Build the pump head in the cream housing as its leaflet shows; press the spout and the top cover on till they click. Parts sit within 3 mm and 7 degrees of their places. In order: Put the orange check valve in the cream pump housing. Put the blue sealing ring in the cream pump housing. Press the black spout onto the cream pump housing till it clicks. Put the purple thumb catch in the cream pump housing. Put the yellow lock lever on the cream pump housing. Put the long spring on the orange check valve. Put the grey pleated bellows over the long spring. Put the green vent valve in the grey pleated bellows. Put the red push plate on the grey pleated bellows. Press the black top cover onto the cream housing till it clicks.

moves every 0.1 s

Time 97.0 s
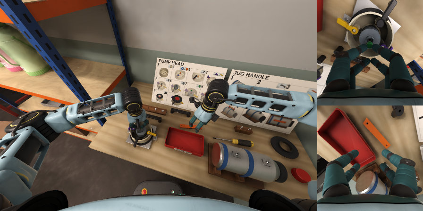C550 R549613315500600499578501563050t519467631i519533631m481533631r481467631e612545274 L473620320497599512403500477008t519511631i519486631m481493629r481509630e403571287

hold
L499500499
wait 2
L499503500
L499507500501500499500
L499509500
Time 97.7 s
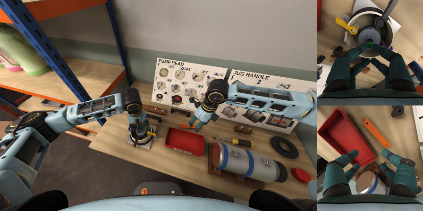C550 R549613315500600499578501563050t519467631i519533631m481533631r481467631e612545274 L472621321497599512403500477008t519511631i519486631m481493629r481509630e403571286

L499510500
L499510499
L500509499
L500507499
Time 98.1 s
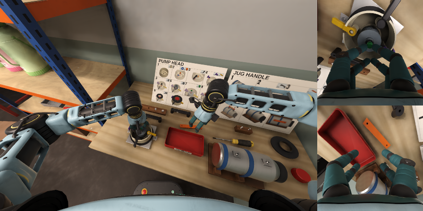C550 R549613315500600499578501563050t519467631i519533631m481533631r481467631e612545274 L472624321498599513403501477008t519511631i519486631m481493629r481509630e402572286

hold
hold
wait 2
L499501499
Lt500498499i500505498
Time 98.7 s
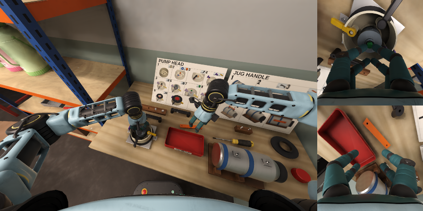C550 R549613315500600499578501563050t519467631i519533631m481533631r481467631e612545274 L473625321498599513403501477008t519511631i519486631m481493629r481509630e403573285

L500502499t500499500i500502500
L500501499t500501500i500499500m500499500r500501500
Lt500503500i500496500m500496500r500504500
Lt500504499i500495499m500495500
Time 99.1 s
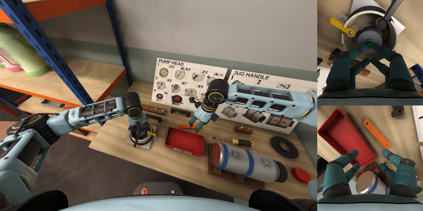C550 R549613315500600499578501563050t519467631i519533631m481533631r481467631e612545274 L473625321498599513403501477011t519513632i519485632m481492629r481510630e403573285

Lt500504500i500496500
Lt500503500i500499500m500496501r500503501
Li500501500m500496501r500503501
Lm500496502r500503501
hold
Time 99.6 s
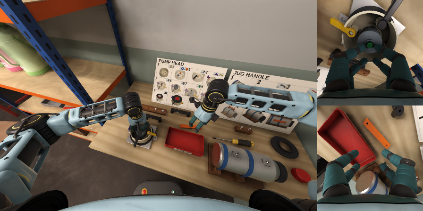C550 R549613315500600499578501563050t519467631i519533631m481533631r481467631e612545274 L473626321498599513403501477018t519517631i519483631m481485631r481515631e403573285

Lm500497501
Li500501500
Lr500501500
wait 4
L500499499
hold
hold
R516501500501504499500 L499485499
R534504501501508499500 L497471498499500500500t500506500i500494500m500494500r500506500
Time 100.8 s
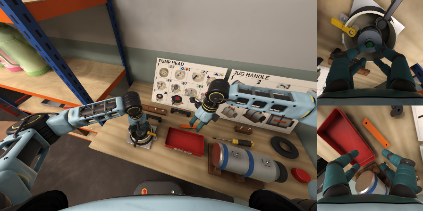C550 R549613315500600499578501562050t519467631i519533631m481533631r481467631e612545274 L473625321498599513403501477017t519517631i519483631m481483631r481516631e403573285

R554506501500512500500 L490457498498500499500t500517500i500482500m500482500r500518500
R565507499500514500500 L480452496497500499500t500520500i500479500m500479500r500521500
R571508497500515500500 L466460495496500499500
R572508494500516499500 L453472493495500500500
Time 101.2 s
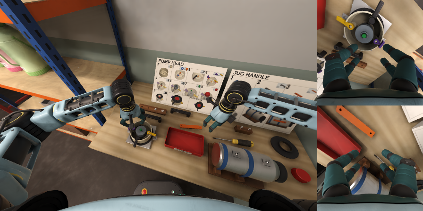C550 R570615316499600500587501549050t519467631i519533631m481533631r481467631e619547261 L466610320499599510403502477056t519537631i519464631m481464631r481536631e398567285

R572509491500516499500 L443487492494500500500
R571509488500516499500 L438499492494500500500
R571509484500516499500 L438507491494500500500
R571509481500516499500 L440511492495500500500
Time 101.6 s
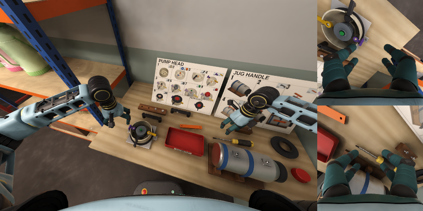C550 R593618312499600500594501533050t519467631i519533631m481533631r481467631e624548246 L448610318500600504403501477059t519538631i519462631m481462631r481538631e386563274

R570509477500515499500 L446512492496500500500
R569509475500515499500 L455510493497500500500
R567509471500515499500e500503460 L470506495
R566509468500516499500e499504462 L484503497e494494491
